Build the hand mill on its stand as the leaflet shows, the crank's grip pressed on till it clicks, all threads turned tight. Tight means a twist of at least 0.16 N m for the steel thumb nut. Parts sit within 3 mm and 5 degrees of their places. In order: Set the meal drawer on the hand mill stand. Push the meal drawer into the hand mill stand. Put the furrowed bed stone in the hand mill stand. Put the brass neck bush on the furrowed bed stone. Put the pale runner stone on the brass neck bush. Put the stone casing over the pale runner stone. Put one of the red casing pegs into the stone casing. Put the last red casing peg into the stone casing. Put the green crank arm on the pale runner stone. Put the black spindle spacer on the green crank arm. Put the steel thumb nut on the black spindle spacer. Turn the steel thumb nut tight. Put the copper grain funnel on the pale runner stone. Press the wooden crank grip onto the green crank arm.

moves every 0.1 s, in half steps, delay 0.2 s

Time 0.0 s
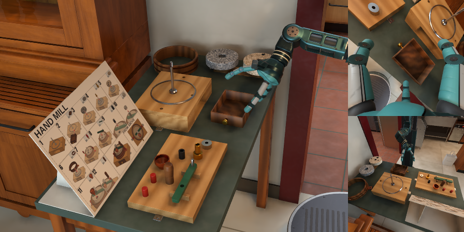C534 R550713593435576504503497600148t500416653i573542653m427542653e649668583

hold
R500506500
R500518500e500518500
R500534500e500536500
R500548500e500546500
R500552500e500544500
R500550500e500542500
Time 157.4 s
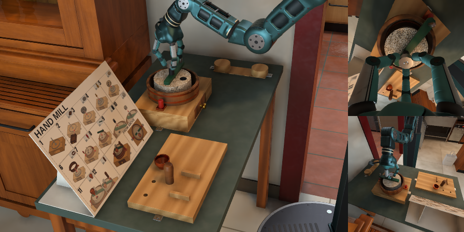C534 R487696624500600500598500478032t500475653i521512653m479512653e561659591

R500500502498384500500t500498500
R498498502498382500500
R498500500498384500500t500503500i497498500m504498500
R498500500498384502500t500506500i495497500m505497500
R500498500498392502500m506497500
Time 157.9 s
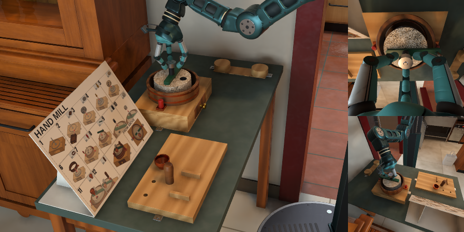C534 R487696624501600501571499570038t500472653i523513653m476514653e555650600

R500498500500432500500t500506500i495497500m506497500
R500500500500482500500t500505498i494497497m507496497
R500500500500542500500t500512494i485491492m516491491
R502500502500588500500t500518490i477487485m524486484
R502500500500612500500t500520490i476486485m525486484
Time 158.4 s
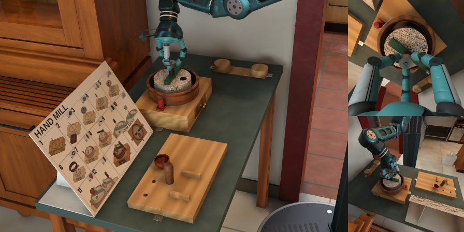C534 R487696624500600500522500598029t500477653i519511653m480512654e546636606

R500498500502616500500i477487486m524486485
R500498498502616500500t500519491
R502498498502616502500t500514494i483490491m518489490
R500498500500618502500t500505498i494496497m507496497
R500498500500608500500t500499500i501500500m499500500
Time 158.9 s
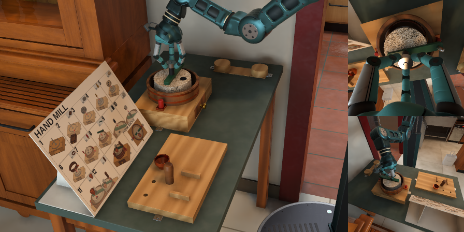C534 R487697624501600500594499535027t500478652i518511652m481511652e557653598

R500498498500570500500t500499500
R500498500502520500500t500498500i501501500m499501500
R500500500500458500500t500498500i501501500m499501500
R500500500500410498500t500496499i502501499m497501499
R500500500500388500500t500498499
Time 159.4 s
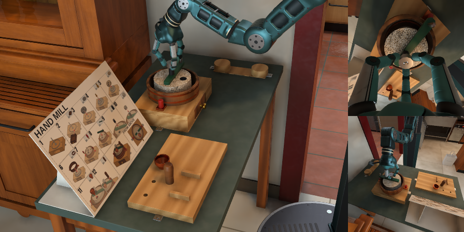C534 R487696624500600500598500478032t500475652i521512653m479512653e560659591

R500500500498386500500t500499500i502501500
R500500502498384500500i502501500
R498500502498384500500t500501501i499499501m502499501
R498500500498384502500t500504500i497498500m503498500
R500498500498392502500t500505500m504498500
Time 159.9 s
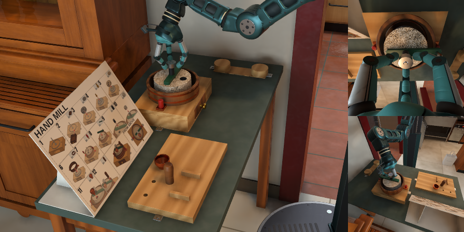C534 R487696624501600500571499570037t500473652i523513652m476514652e555650600

R500498498500430500500t500505500i496497500m505497500
R500498498500480500500t500499500i496498500
R500500500500542500500t500503498i496498498m504497498
R502502502500590500500t500511495i487493493m514492492
R502502500500612500500t500519492i480488488m522487487
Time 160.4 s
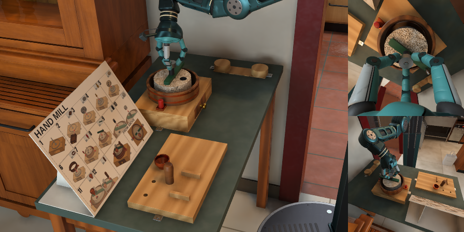C534 R487696624500600500522500598031t500476653i520511653m479512653e546636606

R500500498500616500500t500520491i478487487m524486486
R500500498502616500500m523487486
R500498498502616500500t500514494i483490491m518490491
R500498498502616500500t500505498i494497497m506496497
R500498498500610500500t500499500i501500500m499500500
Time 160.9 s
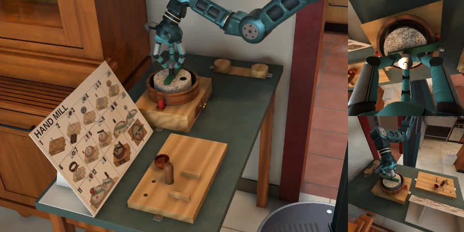C534 R487696624501600500594499535027t500477652i518510651m481511652e557653598

R500498498500570502500t500498500i501501500m499501500
R498498500502528502500t500498500i501501500m499501500
Rt500498500i501501500m498501500
Rt500498500
Rt500499500i501501499m499501499
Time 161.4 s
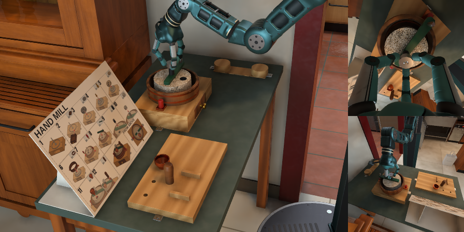C534 R487696624499600500596501473033t500475652i521512652m478512653e561659591

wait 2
Rt500499500i501501500m499501500
R502502500500474498500i502501501
R502502500498430498500
R500500500498398500500m499500501
R498498502500386502500
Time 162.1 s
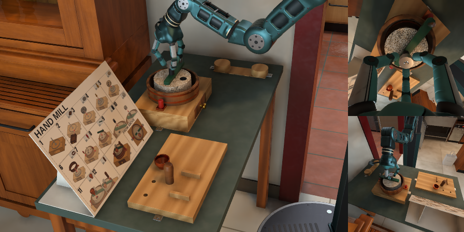C534 R487696624500600500598500479037t500473652i523513651m477514652e560658591

R500500502500384500500
R500500502498384500500
R498498500498384500500t500504500i496498500m505497500
R498498500498384502500
R498498498498408502500t500504500
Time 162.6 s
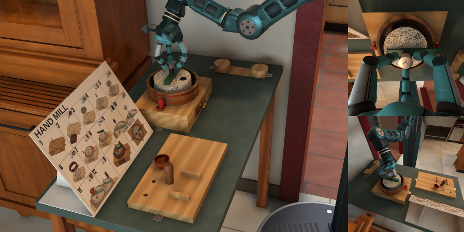C534 R488696624501600500571499570039t500473652i524514652m476514653e554649601

R500500498500454500500t500499500i496498500m505497500
R500500500500512500500t500499500i496498500m501500499
R500500502502568500500t500504499i495497498m507496497
R502502500500604500500t500513496i486492493m516491492
R502500498500616500500t500519492i480488488m523487487
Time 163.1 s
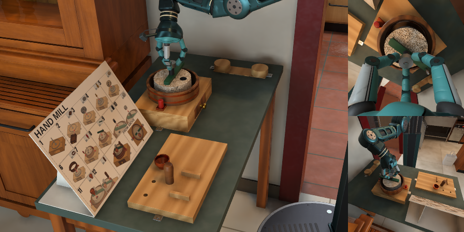C534 R487696624500600500522500597031t500475652i520512653m479512654e547637606

R500500498500616500500t500516493i482490490m520488489
R500500498500616500500t500518492i481489489m522488488
R500498498500616500500t500509497i490494495m511493495
R500500498502616500500t500499500i500500501m500500501
R498498498502592500500i501501500m499500500
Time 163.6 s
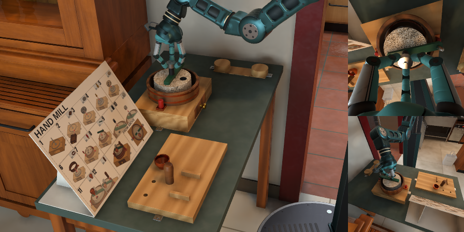C534 R488696624501600500597499525027t500477652i518510652m481511652e559656595

R498500498502548502500t500498500i501501500m499501500
R498502500500488500500t500498500i501501499m499501499
R500502500500432498500t500497500i501501499m498501499
R500500500500396498500i502501499
R500500500498384500500m498501500
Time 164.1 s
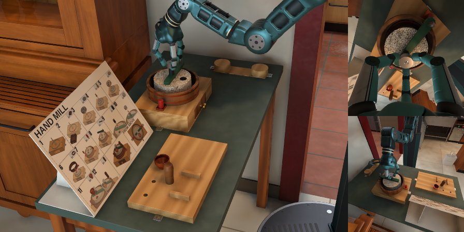C534 R487696624500600500598500479032t500475652i521512652m479512653e560658591

R500500502498384500500i502501500m498501500
R500498502498384502500
R498498500498384502500t500505500i497499501m504498500
R498500502498384500500m504498500
R498498500500408500500t500505500
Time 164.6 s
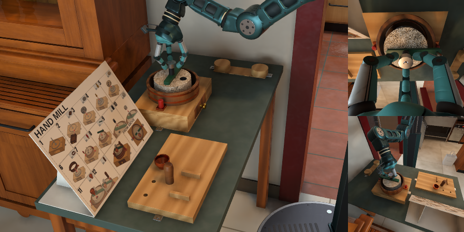C534 R488696624501600501571499570037t500473652i523513652m476514652e554649601

R500498498500454500500t500500499i496498500m504498500
R502500500500514500500t500499500i495497500m501500500
R502500502500568500500t500504499i495497498m505497498
R502502500500602500500t500512496i487492493m514492493
R502502498500616500500t500519492i480489488m521488488
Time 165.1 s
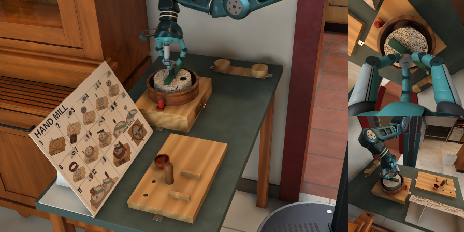C534 R487696624500600500523500597031t500476652i520511653m479512653e547637606

R502500498500618500500t500521490i477487486m524486486
R500500498502616500500
R500500498502616500500t500510496i488493494m512493494
R500500498502618500500t500499500i500500501m500500501
R500498498502592502500i501501500m499501500
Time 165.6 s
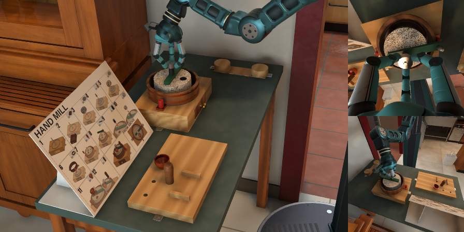C534 R487696625501600500597499525027t500477652i518510652m481511652e559656595

R498500498502546502500t500498500i501501500m498501500
R498500500502488500500t500498500i501501499m498501499
R500502500500432498500t500497500i501501499m498501500
R500500502500398498500i502501499m498501500
R500500502500386500500
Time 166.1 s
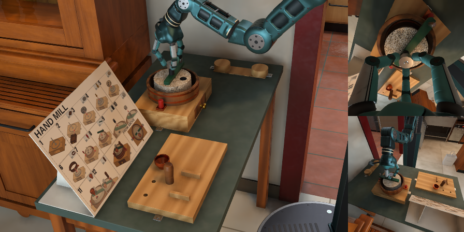C534 R487696624500600500598500479033t500475652i521512653m479512652e560658591

R500500502498384502500
R500500502498384502500i502501500
R498498500500384502500t500505500i497498501m504498500
R498498500500384500500
R498498500498410500500t500505500
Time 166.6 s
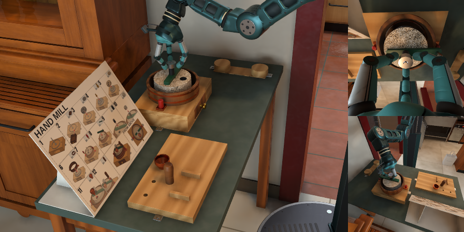C534 R488696624501600500572499570037t500472653i523513652m477513652e555649601

R498498500498454500500t500500499i495497500
R500500500500512500500t500505498i494497497m506497497
R500500500502568500500t500512495i485492492m515491492
R502500500502604500500t500515494i484491490m519489490
R502500500500616500500
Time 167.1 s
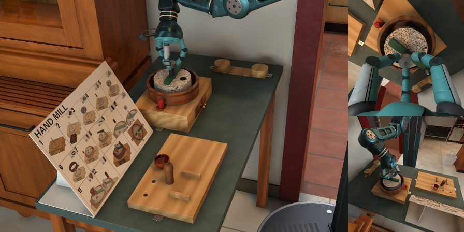C534 R487696624500600500523500597030t500476652i519511653m479512653e547637606

R502500500500616500500t500515493i482490490m520489489
R502498498500616500500t500517492i480489489m522487488
R502498498502616500500t500509497i490494495m511493495
R500498498502616500500t500499500i500500501m500500501
R500498498502590502500i501500500m499501500
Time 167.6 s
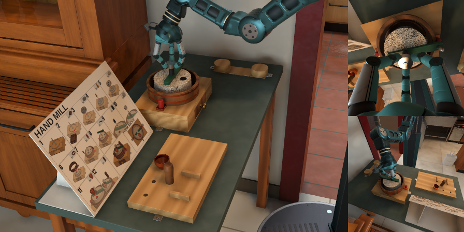C534 R487696624501600500597499524027t500478652i518511652m481511652e559656595

R500500498500546502500t500498500i501501500m499501500
R500500498500488500500t500498500i501501499m499501499
R500502500500432498500t500498499i502501499m498501499
R500502500500396498500t500498500
R500500502500384500500t500499500
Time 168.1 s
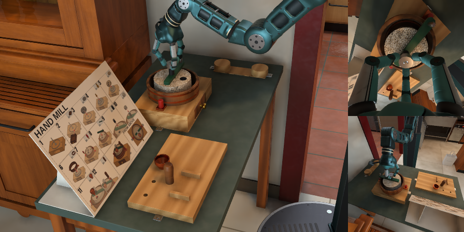C534 R487696624500600500599500485033t500475652i521512652m478512652e560658593

R500498500498384500500i502501500
R498498502498384500500t500499500
R498500502498384500500t500504501i497498501m503498501
R498500502498384502500i497498501
R500498498498410502500
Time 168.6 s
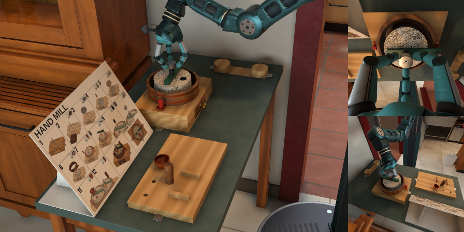C534 R488696624501600501571499570037t500473652i523513652m477513652e554649601

R500498498500454500500t500501499i495497500m504498500
R500500500500512500500t500500499i495497500m500500499
R500500502500568500500t500506498i494496497m506496497
R502502500500604500500t500514495i486492492m516491492
R502500498500616500500t500521491i480488487m523486487
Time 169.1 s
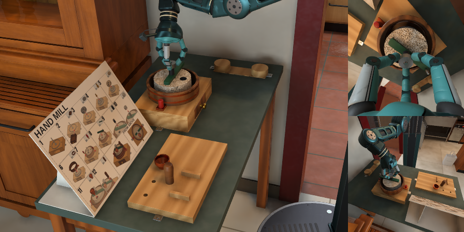C534 R487696624500600500522500597031t500476653i519511653m479512653e547637606

R502500498500616500500t500522490i477487486m525485486
R502500498502618500500t500521490m524486486
R502498498502618500500t500510496i488493494m513493494
R502498498502618500500t500499500i500500501m499500500
R500498498502592500500t500499500i501500500m499501500
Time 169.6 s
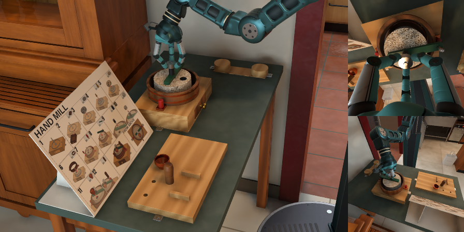C534 R487696625501600500594499535027t500478652i518510652m480511652e558654597

R498498498502548502500t500498500i501501500m498501500
Rt500498500i501501499m498501500
R500500500t500497500i501501499m498501500
Ri502501499m498501500
hold
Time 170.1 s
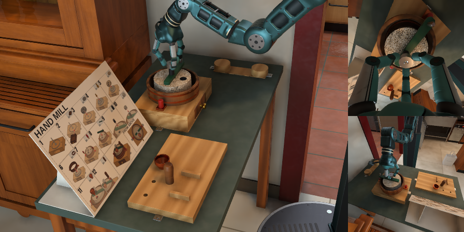C534 R487696624500600500596500473034t500474653i521512653m478513652e560659591

Ri502501500
hold
R500500500500474498500
R502502500500430498500
R500500502500398500500
R500498502498386502500
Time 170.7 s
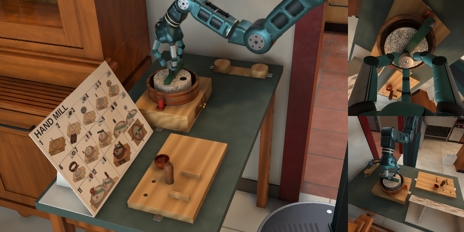C534 R487696624501600500599499486038t500473653i523513652m476514652e560658593

R498498502498384500500
R498500502500384500500
R498500500500384500500t500506500i496498500m504498500
R500500500498384500500
R498498500498408502500t500506500i496498500m504498500
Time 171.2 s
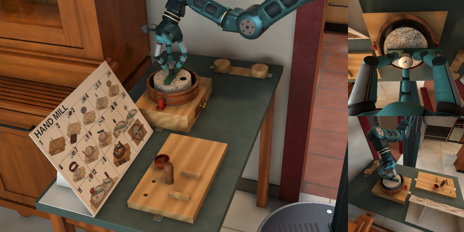C534 R487696624501600501572499570038t500473653i523513652m476514652e554649601

R500498500498452500500t500501499i496498500m504497500
R502500500500512500500t500507497i493496497m508496497
R502500502502568500500t500518492i480489489m521488489
R502500500500604500500t500528486i470483479m532482478
R502500500500616500500t500530483i468481476m533481475
